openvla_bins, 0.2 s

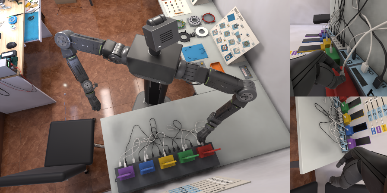R -355 86 1196, -28 64 72, 74 62 -27, 15, tips 13 20 105, 13 59 105, 6 37 62, -8 34 55, -18 33 50. L 403 323 1175, 16 91 37, 97 -21 10, 0, tips 14 -30 104, 14 -49 105, 6 -37 53, -8 -36 47, -18 -35 43. Base. Camera 2103, -1 -38 -93

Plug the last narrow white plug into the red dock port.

128 128 128 128 128 128 49 128 128 128 128 128 128 128 128 128 128 128 128 128 128 128 129 129 127 128 131 128 0 128 128 128 128 128 128 128 128 128 128 128 128 128 128 128 128 128 128
